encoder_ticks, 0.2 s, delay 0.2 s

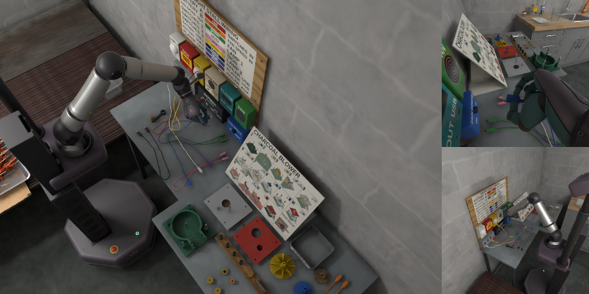R joints 11 42 9 91 114 -66 -7, 583 -213 213, 42 -37 -83, -60 -80 5, 4, tips 18 32 107, 20 58 109, 7 45 63, -10 43 56, -22 42 51. Torso joints 754. Base. Camera 27 -1000 1634, 32 39 -87, 79 -61 1
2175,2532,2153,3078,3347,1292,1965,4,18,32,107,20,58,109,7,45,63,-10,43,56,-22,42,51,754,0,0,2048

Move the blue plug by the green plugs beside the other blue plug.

2170,2442,2166,3090,3458,1146,1970,0,19,46,100,21,44,101,7,45,63,-10,43,56,-21,42,51,754,0,0,2048
